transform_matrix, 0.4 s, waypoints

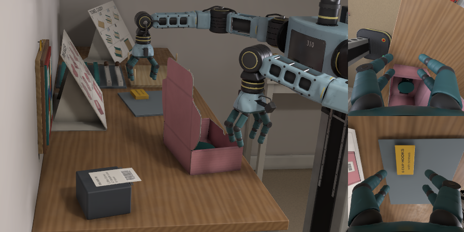R 493 -546 101, 0 1 -100, -100 0 0, 75, tips 19 -46 131, 19 46 131, -19 45 131, -19 -45 131. L 422 231 142, 0 0 -100, 98 18 0, 50, tips 19 33 131, 19 -33 131, -19 -33 131, -19 34 131. Base. Camera 1061 1380 661, -33 -88 -34, -94 33 6
right matrix: 0.000 -1.000 -0.004 0.493 -1.000 -0.001 0.012 -0.546 -0.012 0.004 -1.000 0.101; gripper: 0.075; thumb: 0.019 -0.046 0.131; index: 0.019 0.046 0.131; middle: -0.019 0.045 0.131; ring: -0.019 -0.045 0.131
left matrix: -0.176 0.984 0.004 0.422 0.984 0.176 0.003 0.231 0.002 0.004 -1.000 0.142; gripper: 0.050; thumb: 0.019 0.033 0.131; index: 0.019 -0.033 0.131; middle: -0.019 -0.033 0.131; ring: -0.019 0.034 0.131
base: 0.000 0.000 0.000

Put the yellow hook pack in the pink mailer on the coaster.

right matrix: 0.001 -1.000 0.000 0.494 -1.000 -0.001 -0.002 -0.573 0.002 0.000 -1.000 0.047; gripper: 0.076; index: 0.019 0.045 0.132; middle: -0.019 0.046 0.131; ring: -0.019 -0.046 0.132
left matrix: -0.176 0.984 0.003 0.422 0.984 0.176 0.003 0.231 0.003 0.003 -1.000 0.142
base: 0.000 0.000 0.001
